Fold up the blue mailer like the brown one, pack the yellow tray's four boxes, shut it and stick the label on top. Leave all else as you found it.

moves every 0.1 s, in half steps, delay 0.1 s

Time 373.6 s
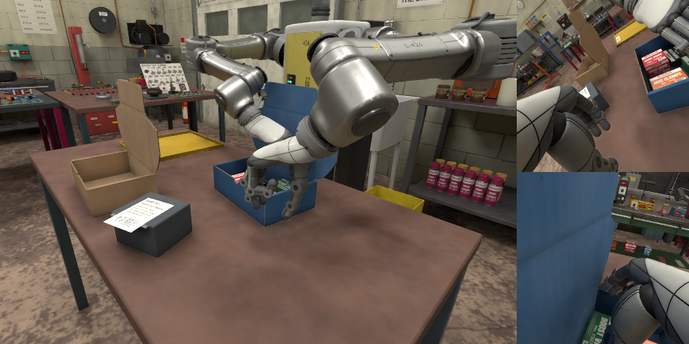C522 R519568433538591518557493418094t510496634i525606635m507606635r489606631e451502522 L505563364493600505584509446040t514477634i526422635m506421635r489457571e599498393

hold
hold
hold
Re501522502
Re499554510
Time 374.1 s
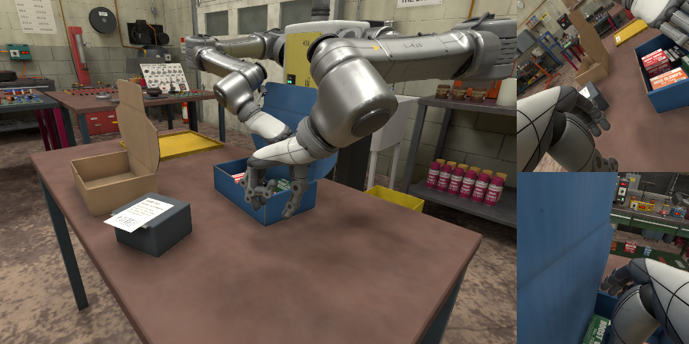C522 R520566433538590519557493418094t510496634i525606635m507606635r489606631e451501522 L505563364493600505584509446040t514477634i526422635m506421635r489457571e599498393

Re505586512
Re513602516
Re521600514
Re533600508
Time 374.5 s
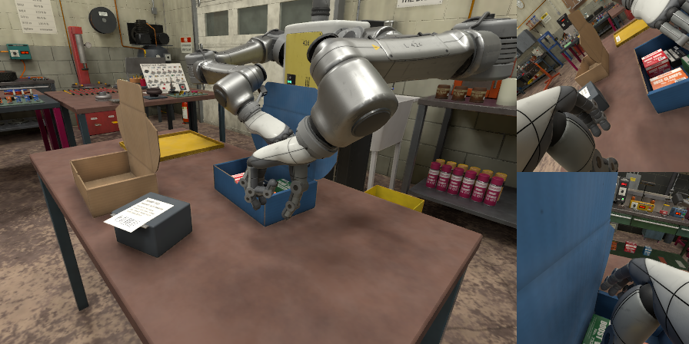C522 R520566433538590519557493418094t510496634i525606635m507606635r489606631e451516525 L505563364493600505584509446040t514477634i526422635m506421635r489457571e599498393

Re544598505
R491496512500504500500t500503500i500496500m500497500r500496500 Lt500498500i500502500m500503500
R470490530501512502500t501506500i500493500m500493500r500493500 Lt500493499
R447484548501522502500t501509500i500490500m500490500r500490500e447494557 Lt500499500i500501500m500501500
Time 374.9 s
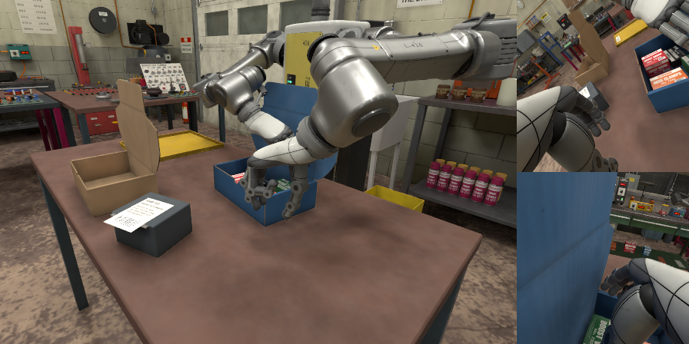C522 R519566434539590518556493418093t510497634i525605635m507606635r489606631e456534528 L506563364493600505584509446039t514477634i526422635m506422635r489457571e599498393

R427480562501528502500t502510500i500490500m500489500r500489500 Lt500497500i500501500m500501500
R416478570502532500500t502511500i500489500m500489500r500489500 Lt500502500
R416478572502532500500t502511500i500489500m500489500r500489500e451520595 Lt500501500
R416478572502532500500t502510500i500489500m500489500r500489500e460520595
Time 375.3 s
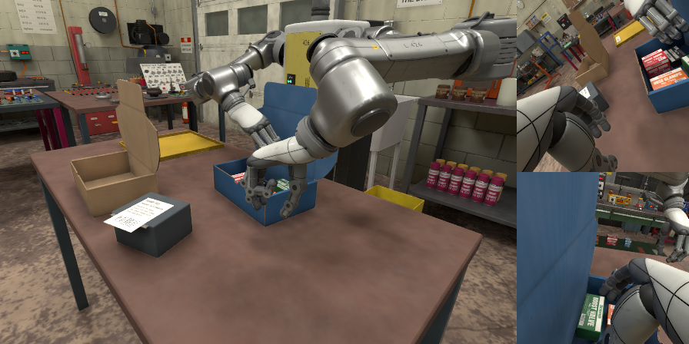C522 R505563445540591512539494408069t512508634i525593635m507593635r489593631e444534544 L505563364493600505584509446034t515474634i526424635m506424635r489457571e599498392

R416478572503532503500t502510500i500489500m500489500r500489500e464510592
R416476572503532503500t502509500i500495500m500495500r500495500e466498593
R415476574504532501500t501508500i500495500m500495500r500495500
R417478574502532500500t500502500i500496500m500496500r500497500
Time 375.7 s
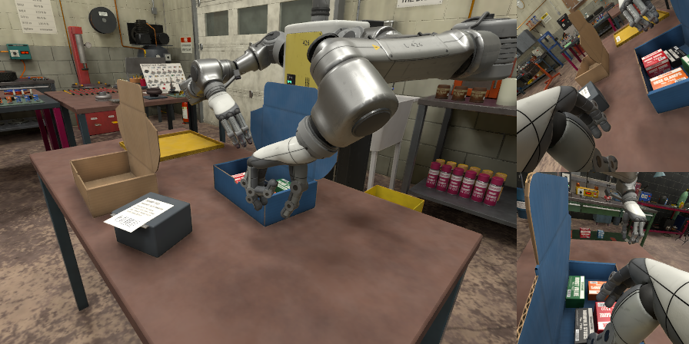C522 R487558460541591503516496401044t514520634i525580635m507580636r489580631e436536565 L505563364493600505584509446035t514475634i526424635m506424635r489457571e599498393

R419478575501532502500t500502500r500497500
R422476579503532503500t500506499i500495499m500497499
R426476582504532501500t500501500i500499500m500499500
R430476583504532501500t500502500i500498500m500499500
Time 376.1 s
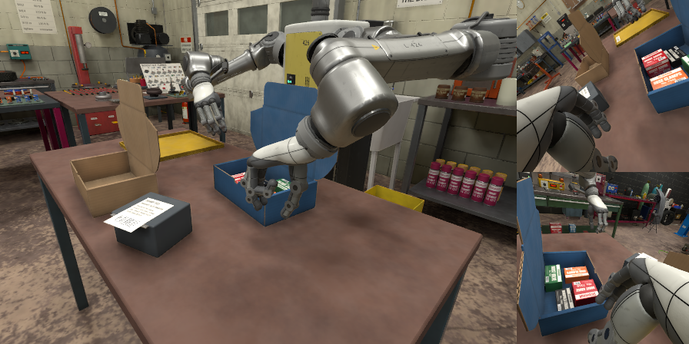C522 R469554475539592494492497400035t514525634i525576635m507576635r489577631e431535586 L505563364493600505584509446035t514475634i526424635m506424635r489457571e599498393

R432478588503532503500t500498500i500502500m500500501
R434478591503534503500t500499500i500501500
R438478592502534500500
R440478592502532500500m500500499
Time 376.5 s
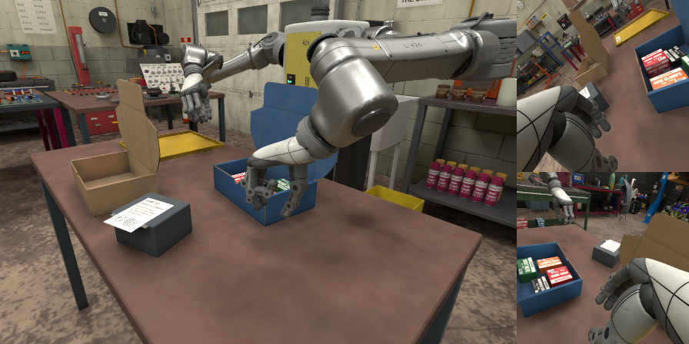C522 R455549493535592486468498405034t515526634i525576635m507576636r489577631e432532608 L505563364493600505584509446035t514475634i526424635m506424635r489457571e599498392

R441478594503532503500
R441478594503532503500
R441478594504532501500
R441478594504532501500
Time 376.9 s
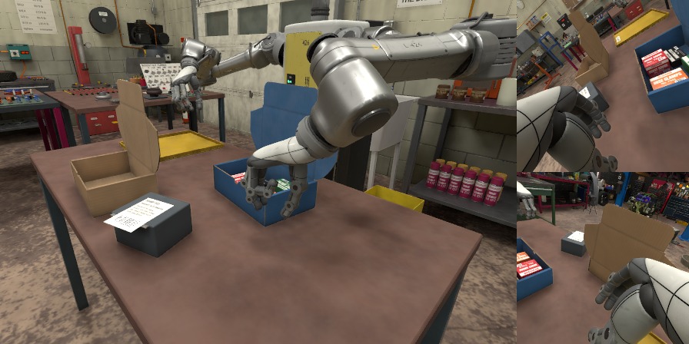C522 R442545512530593479446498416034t514525634i525576635m507576635r489577631e436526629 L505563364493600505584509446035t514475634i526424635m506424635r489457571e599498392

R443478595502534500500
R447480586501530502500
R457482572501524502500
R471488548502516500500
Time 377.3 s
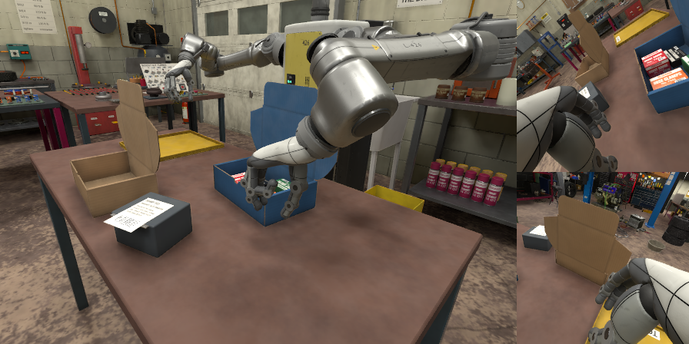C522 R430540530524594474428499431035t514525634i525576635m507576635r489577631e445516648 L505563364493600505584509446035t514475634i526424635m506424635r489457571e599498392

R486494523502508500500
hold
hold
hold
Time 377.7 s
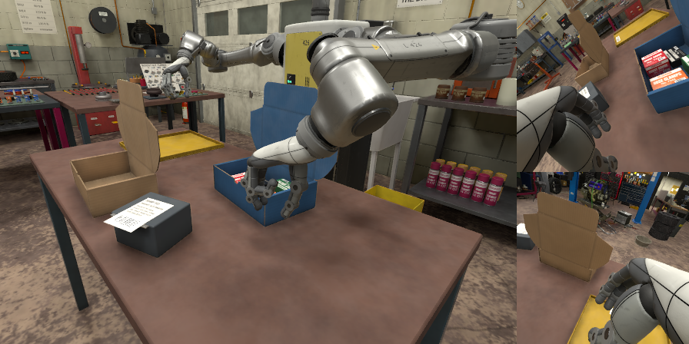C522 R426539536521594473423499436035t514525634i525576635m507576635r489577631e448513653 L505563364493600505584509446035t514475634i526424635m506424635r489457571e599498392

hold
hold
L501496502
R501500502
L501496502
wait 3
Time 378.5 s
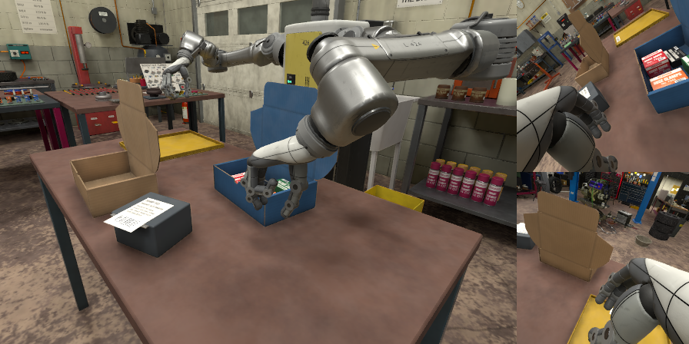C522 R426539536521594473423499436035t514525634i525576635m507576635r489577631e448513653 L505563364493600505584509446035t514475634i526424635m506424635r489457571e599498392

B495505505
B485513514
B474523523
B466530531
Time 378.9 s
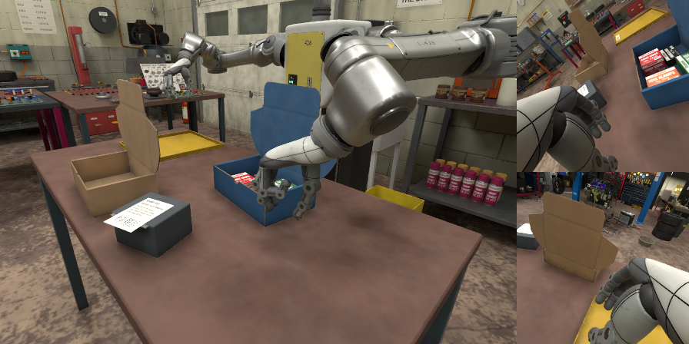C522 R429540532523594474425500434035t514525634i525576635m507576635r489577631e449513650 L514562362494600505585508448035t514475634i526424635m506424635r489457571e605498392

B459536538
B454540543
B452541544
B453540542
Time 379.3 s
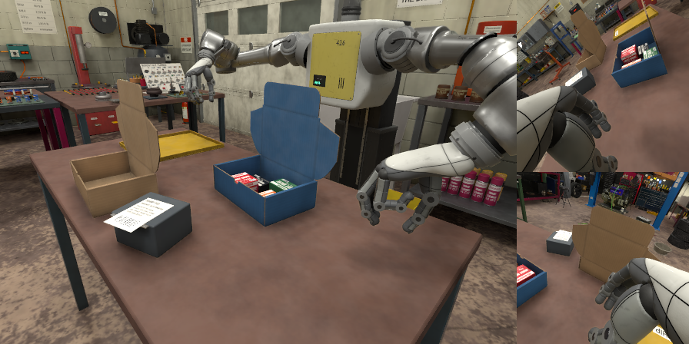C522 R457539511525594477433499426035t514525634i525576635m507576635r489577631e461512632 L560563351493600504590509458035t514475634i526424635m506424635r489457571e643498392

B457537539
B464531534
B473524526
B483515516
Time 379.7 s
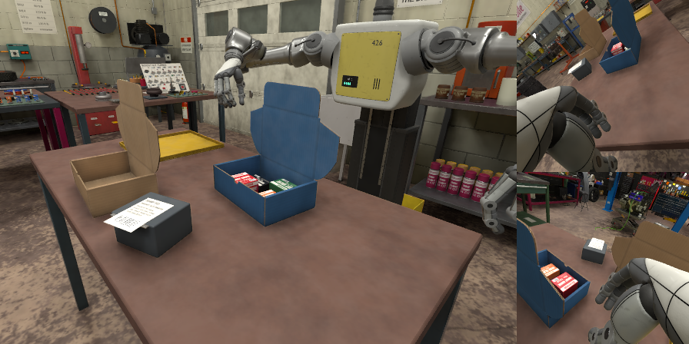C522 R484538494527594479441499419035t514525634i525576635m507576635r489577631e475513615 L603563347492600503594509468035t514475634i526424635m506424635r489457571e683498397

hold
hold
L492496506 B500500500
R501498502 L480488522504494499500
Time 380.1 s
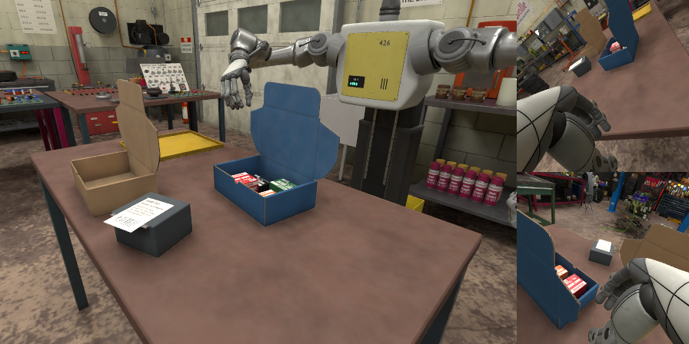C522 R487539492528594480443499418035t514525634i525576635m507576635r489577631e479513611 L609563347492600503595509470035t514475634i526424635m506424635r489457571e692498399

L465480543508488500500
R506496501 L437470562511482499500
R496500501 L415464576513478497500
L405460581514476495500
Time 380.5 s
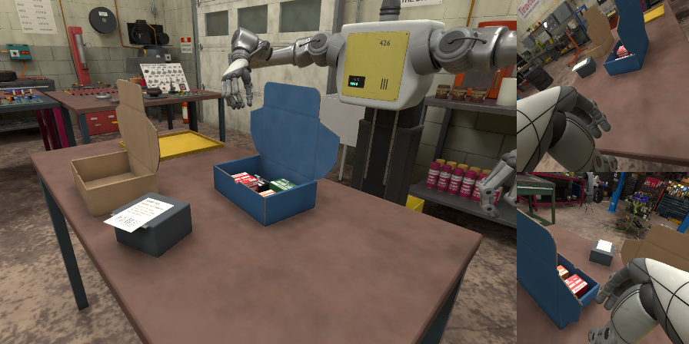C522 R488539492527594480443499418035t514525634i525576635m507576635r489577631e479513610 L600558356493599509598509480035t514475634i526424635m506424635r489457571e693496399

R496500501 L407460584516474496500
R498498500 L409460584515474498500e473496485
L409462584515476500500e464502481
R500498502 L409462584515476500500
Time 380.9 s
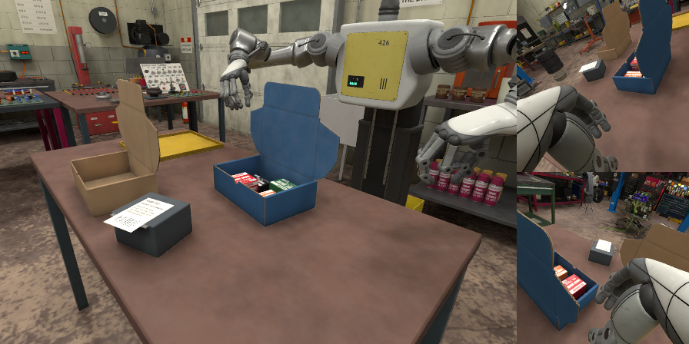C522 R487539491528594480443499418035t514525634i525576635m507576635r489577631e478513610 L580550374494598518600506499035t514475634i526424635m506424635r489457571e689494397

R498500501 L409462582515476498500
L409462582515476498500
R498498500 L412464581515476498500
L425468570513478499500
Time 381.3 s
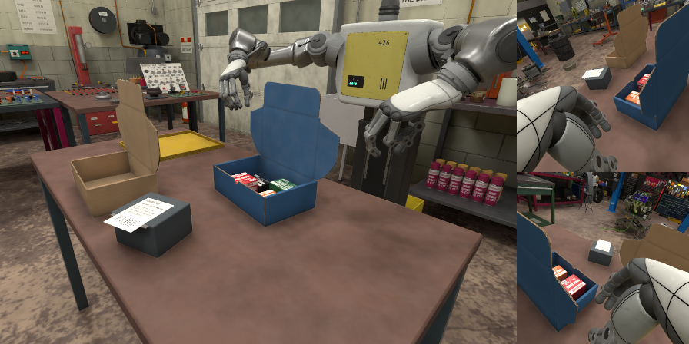C522 R486539491528594480443499418035t514525634i525576635m507576635r489577631e478513610 L561543391493596527599503516035t514475634i526424635m506424635r489457571e679497392

R500498500 L441474555511482499500
L469484531
hold
L501498502501500502500
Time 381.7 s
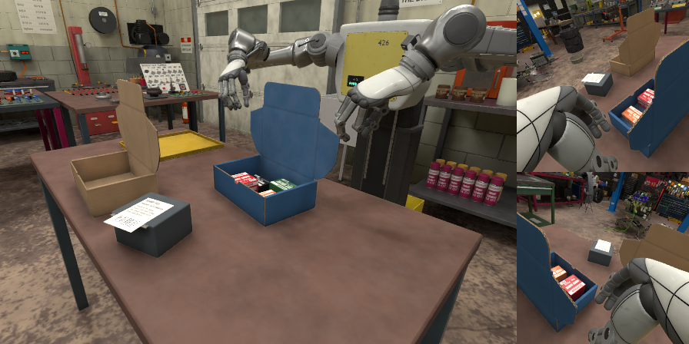C522 R486539491528594480443499418035t514525634i525576635m507576635r489577631e478513609 L550539401491594532596500526035t514475634i526424635m506424635r489457571e668501389

hold
hold
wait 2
L502500500
L504500499
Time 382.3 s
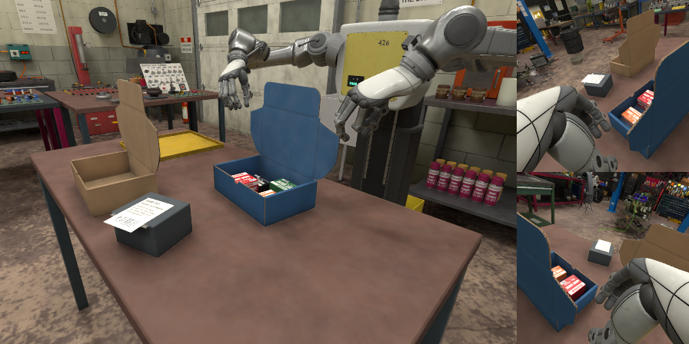C522 R486539491528594480443499418035t514525634i525576635m507576635r489577631e478513609 L550539401491594533596500526035t514475634i526424635m506424635r489457571e668501389

hold
L502498500
hold
hold
R508504494 L495504511
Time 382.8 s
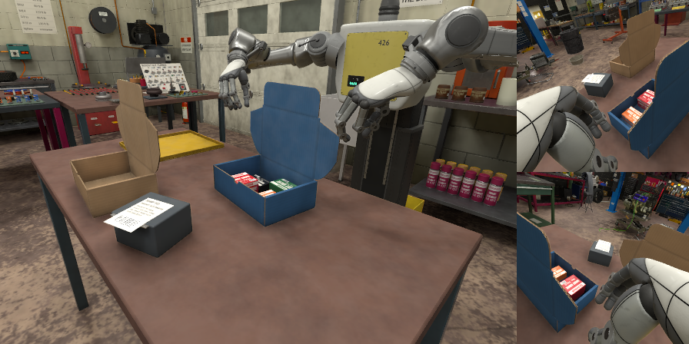C522 R486539491528594480443499418035t514525634i525576635m507576635r489577631e478513609 L550539400491594533596500526035t514475634i526424635m506424635r489457571e669501389

R517510484 L488510522
R523516475 L482516531
R526520469 L477518535
R531520469500498500500 L476520539
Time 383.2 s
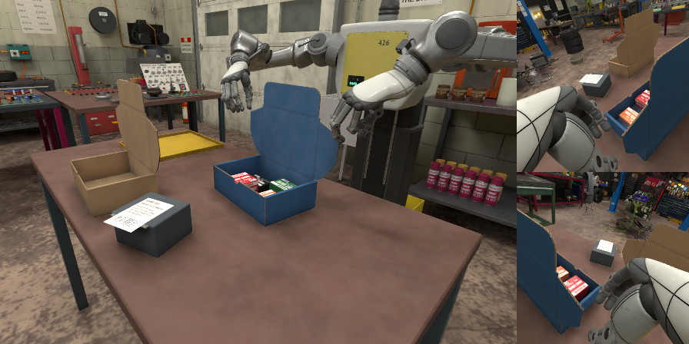C522 R489541488528594480443499418035t514525634i525576635m507576635r489577631e477517605 L548541404491594533596500526035t514475634i526424635m506424635r489457571e666503388

R531518469 L476520537
R527516474 L481518534
R519512480 L485512527
R511504490500500500500 L492504516
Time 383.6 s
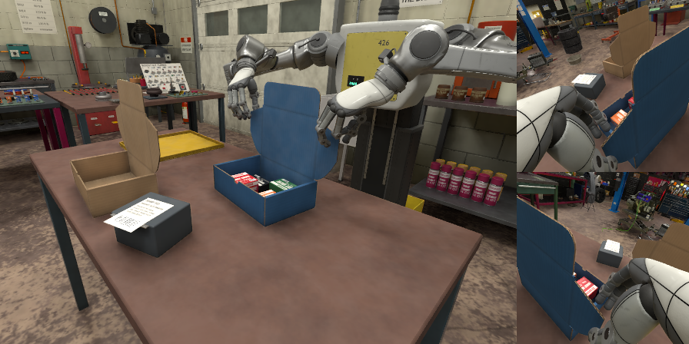C522 R494546481528594480443500418035t514525634i525576635m507576635r489577631e476524596 L543546411491594533596500526035t514475634i526424635m506424635r489457571e660509387

R505500497 L499500506
hold
hold
Rt500501500i500499500m500499500r500498500 Lt500499500i500501500m500501500
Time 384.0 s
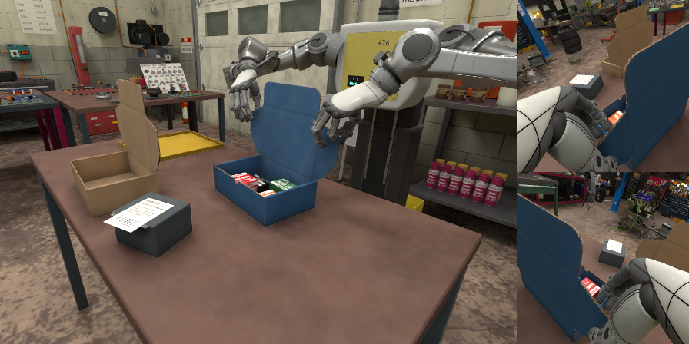C522 R496546479528594481443500418035t514525634i525576635m507576635r489577631e476525594 L542546413491594533596500526035t514475634i526424635m506424635r489457571e658510387

R501500502t501504500i500496500m500496500r500495500 Lt501496500i500504500m500504500
hold
Ri500495500m500496500r500495500 Lt501496500i500504500m500504500
Rt500503500i500495500m500496500r500495500 Lt501497500i500504500m500504500
Ri500495500m500496500r500495500 Lt500497500i500504500m500504500
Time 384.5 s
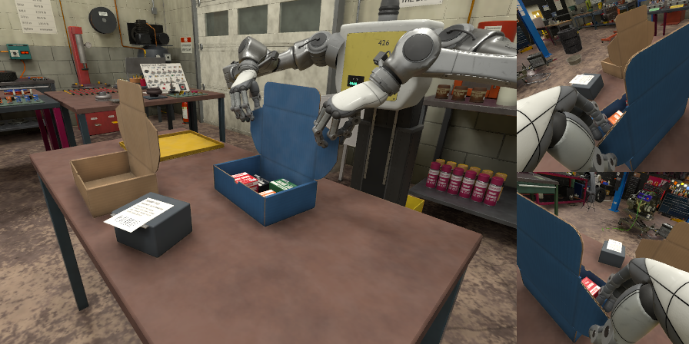C522 R496546479528594480443500418027t515529634i525572635m507572635r489572631e476525594 L542546413491594533596500526027t515471634i526428635m506428635r489457571e658510387

Rt500503500i500495500m500496500r500495500 Lt500497500i500504500m500504500
Rt500503500i500495500m500496500r500495500 Lt500497500i500504500m500504500
Rt500503500i500495500m500496500r500495500 Lt500497500i500504500m500504500
Rt501503500i500495500m500496500r500495500 Lt501497500i500504500m500505500
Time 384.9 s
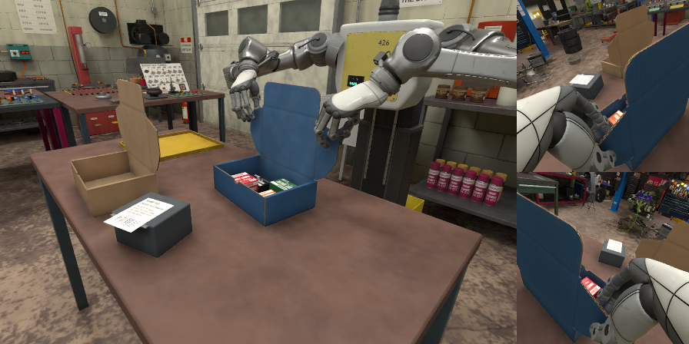C522 R496546480528594480443500418019t516532634i525566635m507567635r489566631e476525594 L542546413491594533596500526019t516468634i526433635m506433635r489457571e658510387

Rt501503500i500495500m500496500r500495500 Lt501497500i500504500m501505500
Rt501504500i500495500m500496500r500495500 Lt501497500i500504500m501505500
Ri500494500m500496501r500495500 Lt501497500i500505500m500505500
Rt501504500i500499499m500496500r500496500 Lt500497500i500505500m500505500
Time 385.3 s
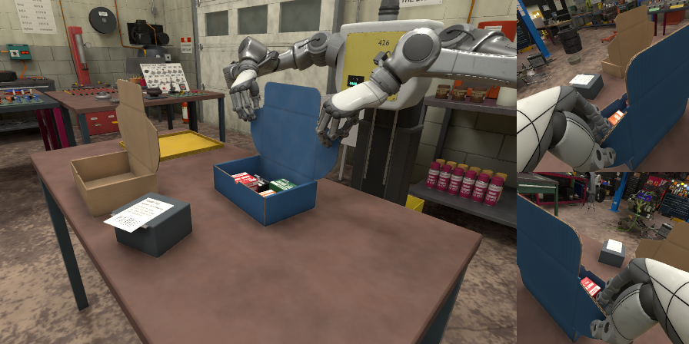C522 R496546479528594480443500418010t516536634i525560636m506562635r489560631e476525594 L542546413491594533596500526010t516464634i526437635m507439635r489457571e658510387

Rt501504500i500500499m500495500r500497500 Lt501496500i500505500m500505500
Rt500505499i499494498m500498499r500497500 Lt500501500m500501500
Rt502518493i497485495m500495497r500496500 Lt501487496i498506498m499505497r500500499
Rt502525489i496481493m499494496r500497500 Lt503473489i496512494m499511493r500500497
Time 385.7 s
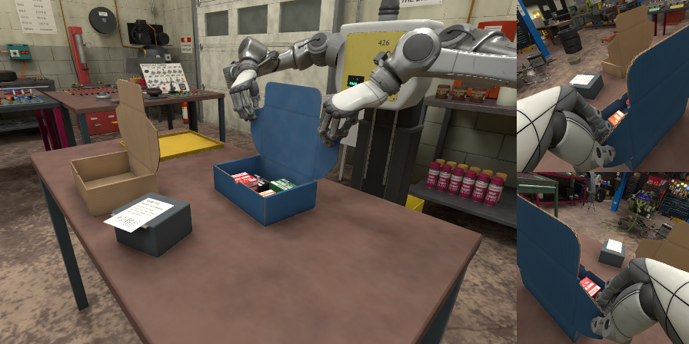C522 R496546480528594481443500418004t517539634i525560636m506557635r489555631e476525594 L542546413491594533596500526004t516463634i526442636m507444635r489457571e658510387

Rt502520492i497484494m500496498 Lt505463481i495517491m498515490
Rt502522491i497482492m500497499 L501498502t504466483i496517491r500500497
R501498502t502525488i496480490m500496498 Lt504466483i498518492m497515492r500500497
R497500497498500501500t503529485i494479489m499495497 L494500499499500504500t504466483m497515492r500500497
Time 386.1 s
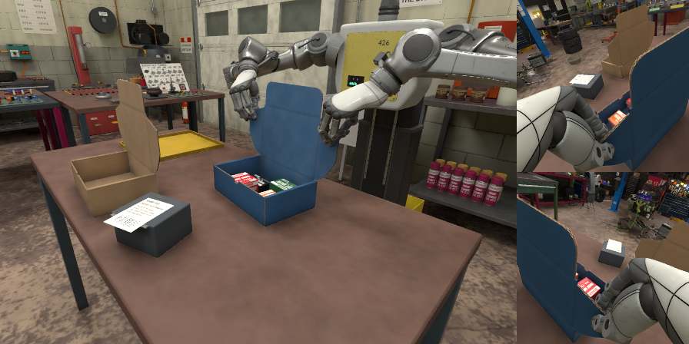C522 R495546479528594480443500418000t517541633i527557636m506554633r489552631e476525594 L542546413491594533596501526000t517459633i520445634m508446633r489457568e659511387

R490500491495498505500t503532483i492479489m499494496 L487502495499504506500t503466482m498516491r500500497
R486500488493484504500t503532484 L485502494498516508500t503465482i497515492r500499497
R487500486493468502500t503531484i495478489 L484502496498530508500t503465483r500499497
R489500485493462502500t502528487i496479490m500494497 L484502498499538506500t503466483i498516492m499514491r500499497
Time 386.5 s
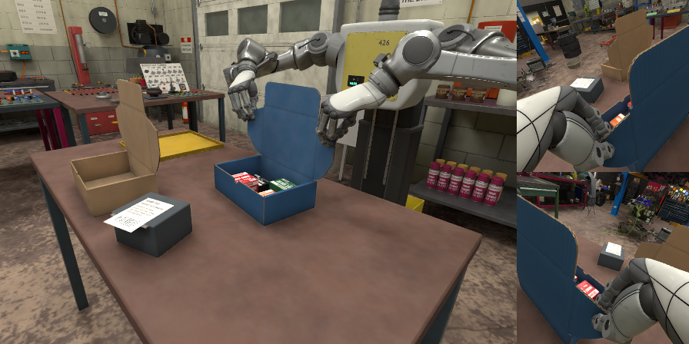C522 R494547478527594479446496416000t517542632i524557635m506555633r489552631e476526595 L539546412489594532597504522000t517459633i523444635m506448634r489456564e658511387

R493500486493462502500t501522491i497482492m500497499 L484500500499540506500t503466483i502518492r500499498
R495500486493462502500t501525488i496479490m500496498 L483500502500540506500t502466483r500499498
R497500487493462502500t502529486i494478489m500494497 L485500502500538506500t502466483i498517492r500499499
R497500487494460500500t502531484m500493496 L484500504500538506500t502466483i496516493r500498499
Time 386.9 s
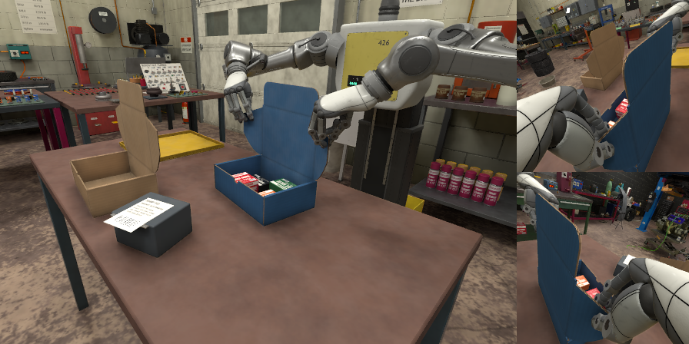C522 R491547475530594482471491405000t517542633i528556636m506555633r489552631e475522595 L536546411493594534599509495000t517459633i525444635m507448633r489455561e652511387

R495500486494460500500t502530485 L484502504502540507500t502466483i495515493
R496500484494462500500t502530485i494477488 L484502504502540507500t502466483
R500500484492462500500t501527487i495478489m500494497 L484500506502540507500t502467483i496517492
R501500486492460500500t501528487 L485500509503540505500t502467483
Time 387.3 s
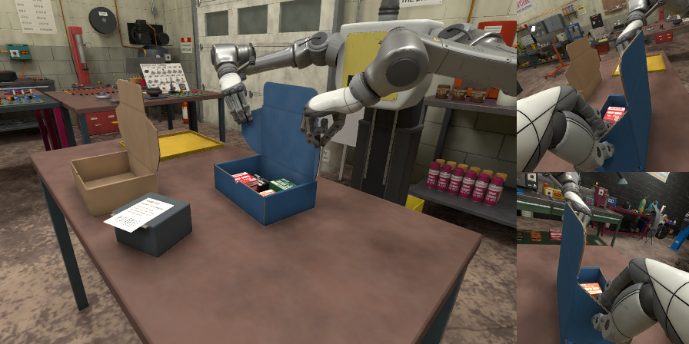C522 R491547472534593487499487401000t517543632i525557636m506555633r489552631e473519590 L533547411499593536594514468000t517458633i525443635m507448633r489453560e644513387

R501498486494460499500t501525489i495480490m499495497 L485500509503540505500t501467483
R502500484494462499500t501528487i495478489m499494497 L485500511503540505500t501467483i501519491
R504500484494462499500t501525489i496479490m499495497 L485500511503540505500t501467483
R505498487494462499500t501528487i495478489m500494497 L484500513503538505500t500467483
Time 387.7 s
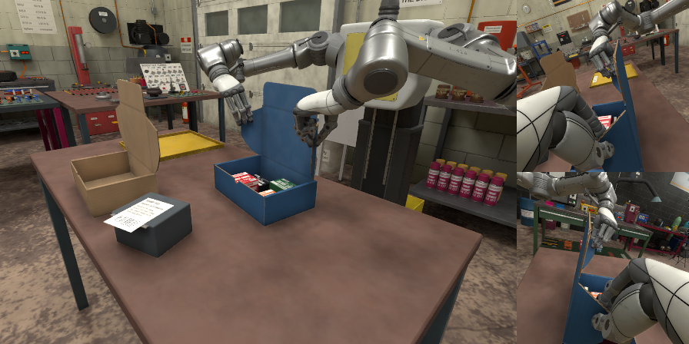C522 R490547468538592493526482405000t517543632i525557636m506555633r489552631e472521581 L530547412506593538581518444000t517458633i519444635m506448633r489453560e632516388

R505498487494462499500t501529485i495476488m500493496 L486500513505538505500t500467484i500518491e431500513
R506500485494464499500t501531485i495474488m500491496r500499500 L488500514505536503500t500467484
R508500485495470497500t501531485m499491496 L490500514505530503500t500467483
R509500488495482497500t501530485 L492500515503518503500t499468484i498517492m498515491
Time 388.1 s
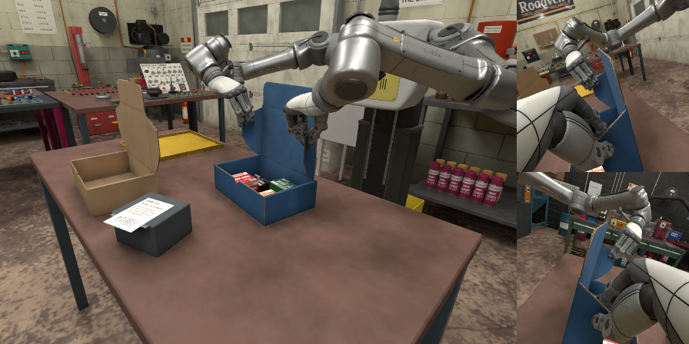C522 R491547465540592499550477416000t517543632i525557636m507555633r489552631e472523570 L527547414512592538562523425000t517458633i523443635m507447633r489453560e619516390

R509500490t501531485 L492500515503508503500t499468484m498515490
R511500490498500500500t501531485m499490495 L494500517t499468484i498516492
R513500491t501531485i494476488m500490494 L496500517t499468484i497515493m498516489
R513500491t501531485i494477488 L496500517t499468484i496513494m498517489
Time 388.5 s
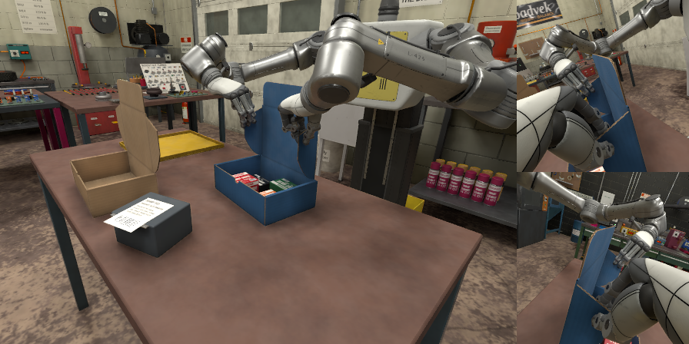C522 R493547463542591500556474421000t517542633i526555636m505555634r489551631e472525565 L525547416514591539555526421000t517458633i526444635m507446634r489453560e614517392

R513500491t501532484m500489493 L499500514t499468484i494509496
Rt501531485 L499500510t499468484i497512495m498519488
R507500498t501532484i495479489m499487492 Lt499468484i497512494
Rt501532485i495480490m502486492 Lt498468484m498520487
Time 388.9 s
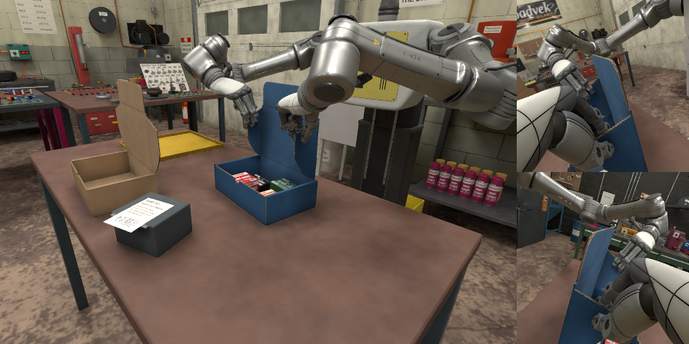C522 R495547461542591500556474422000t517542633i525554635m504557635r489551631e472525563 L524547418514591539555526420000t517458633i525445635m506445635r489453560e613518392

Rt500532485 Lt498468484i496510495
Rt500531485 L501500504t498468484
Rt500531485m496487493 Lt498468484i497511495
Rt500518493i497489495m497493496 Lt498481492i499506497m499512493
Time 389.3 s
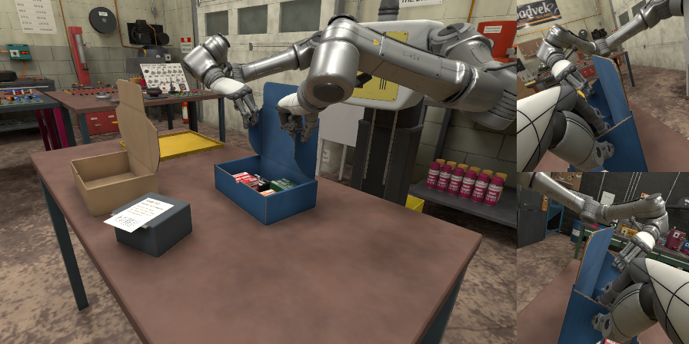C522 R495547461542591500556474422000t517542633i525554635m510556635r489551631e472525563 L524547418514591539555526420000t517458633i524445634m507445635r489453560e613518392

Rt500502500i500499500m500499500 Lt500498500i501501500m500501500
Rt500499500i500501500m501500500r500501500 Lt500501500i500499500m499500500
Rm501500500 Li500499500m498499500
Rt500500499i499500499m500501499r500502500 Lt500500499m499499499
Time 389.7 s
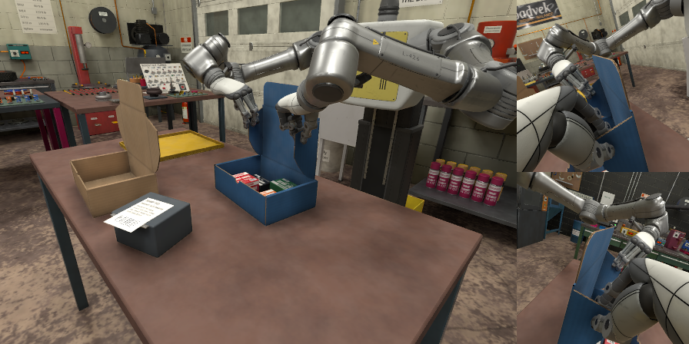C522 R495546461542591500556474422000t517540634i526556636m510558635r489551631e472525563 L524546419514591539555526421000t517460634i525444635m508444636r489453560e613518392

Rt500501499i500504500r500502500 Li500498500
Rt500499499i501508501m501505500r500505500 Lt500503499i500495500m500495499
Rt499495500i501515499m500510501r500508500 Lt499508500i500490500m500489500r500502505
Rt498489500i500523497m500512500r500512500 Lt498513501i501487501m500486501r500503507
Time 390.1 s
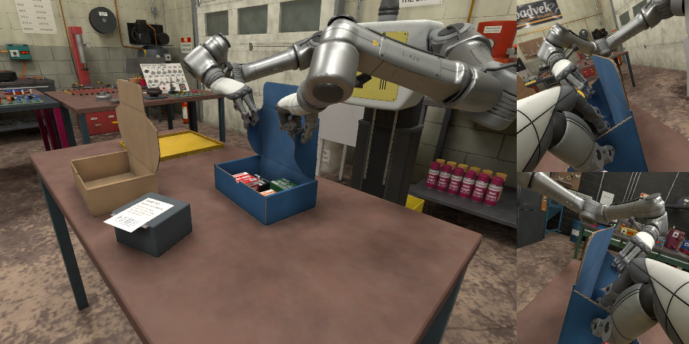C522 R495547461542591500556474421005t516536633i525555636m510559635r489554631e472525563 L524547419514591539555526421004t517462633i525442634m507442634r489453560e613518392

Rt498485500i499517498m498512500r500515500 Lt497516501i501486501m499486501r500503507
Rt497483500i499513500m497511500r500517500 Lt497517501i500487501m499488501r500501506
Rt497483499i500508501m499511500r500511500 Lt497517499i500488500m500489500
Rt497483499i500508500m498511500r500512500 Lt497517498i500488500m500489500r500500503
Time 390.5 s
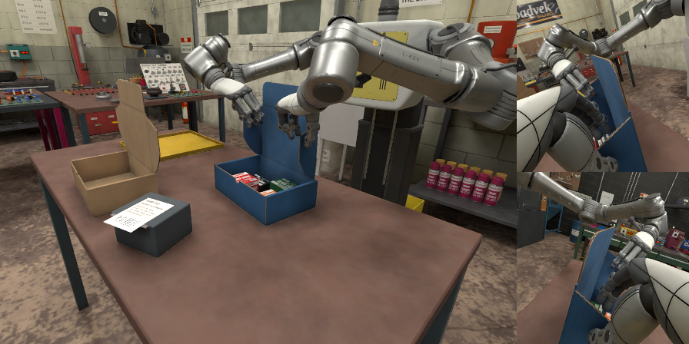C522 R495547461542591500556474421038t514521633i525577635m508574635r489571631e472525563 L524547419514591539555526421038t514480634i526426635m507425635r489456568e613518392

Rt498487499i500508500m499509500r500512500 Lt498513498m500492500
Ri500505500 Lt499507499i500495500
Rr500505500 Lt500501500
Rt500501500 Lt500497501
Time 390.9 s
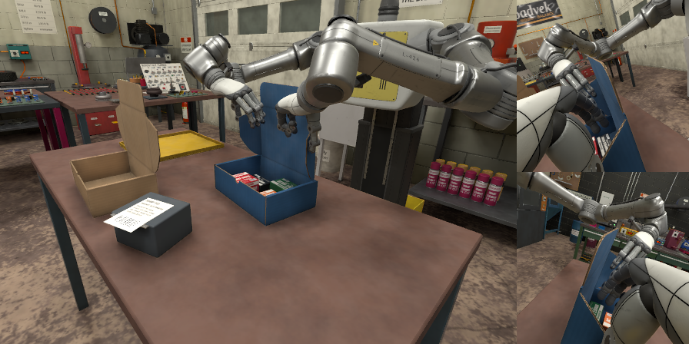C522 R495547461542591500556474421066t511503632i525586635m507585635r489585631e472525563 L524547419514591539555526421067t511497632i526415635m507414636r489456571e613518392

Rt501504501 Lt501495501
Rt501506501 Lt501493501
Rt501507501 Lt501493501
Rt501507501 Lt501493501
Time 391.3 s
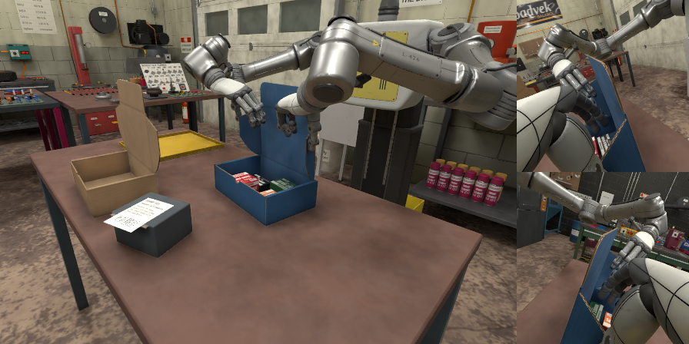C522 R495547461542591500556474421065t511505633i525586635m507586635r489587631e472525563 L524547419514591539555526421064t511494633i526414635m507414636r489456571e613518392

Rt501507500 Lt501493500
Rt501506500 Lt501494500
Rt501505500 Lt501495500
Lt501496500
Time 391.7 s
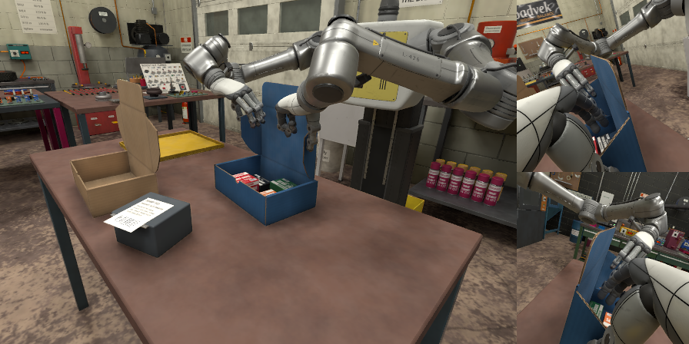C522 R495547461542591500556474421059t512511634i525586635m507586635r489587631e472525563 L524547419514591539555526421057t512488634i526414635m507414636r489456571e613518392

hold
R496488507t500503500 L505488495
R487466517 L513466483498500500500
R480448530498498501500 L521448472499500504500
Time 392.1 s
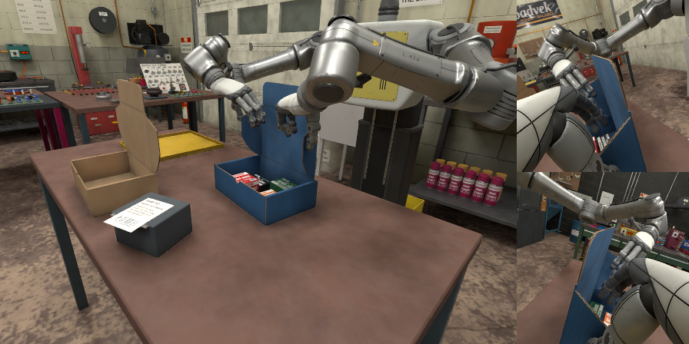C522 R495546461542591500556474421057t513513634i525586635m507586635r489587631e472525564 L524546418514591539555526421055t513485634i526414635m507414636r489456571e613518392

R476444539491496504500 L529444466501502511500t500499500
R479454542480494505500t500499500 L534454465503506521500t500501500
R481470541469492507500t500498500 L533470467503508530500
R486484540465490508500t500499500 L533484475506510534500e536516495
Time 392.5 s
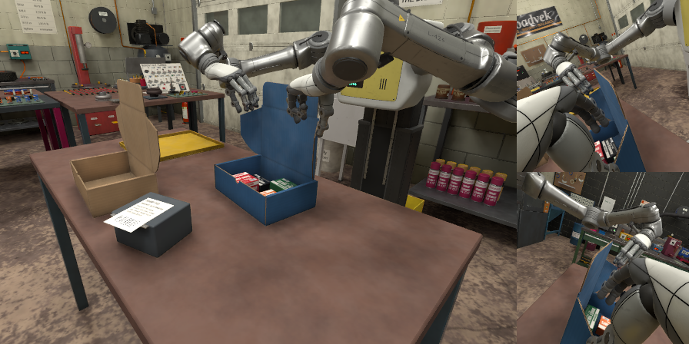C522 R490536468540592494558470425055t513515634i525586635m507586635r489587631e471521570 L529536411507592539552530420054t513484634i526414635m507414636r489456571e618514390

R494492540464488505500 L535490482505512536500t500500501e540518496
R502498540464490505500t500502500 L537498491505512536500t500499500
R516506535463490507500 L539508502505510536500t500499500
R525514531463490507500e522542543 L538514514507510537500
